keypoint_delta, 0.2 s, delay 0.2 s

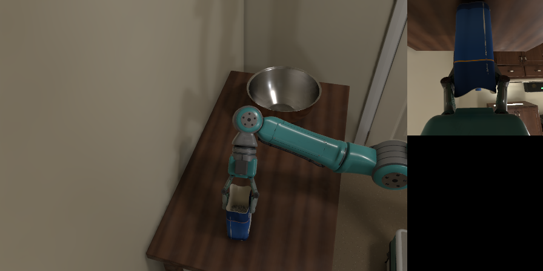R 32 849 576, -15 70 -70, 98 0 -21, 60. Camera 1709, -5 70 71, 100 7 0

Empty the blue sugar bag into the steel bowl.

R502461548503496499484503504
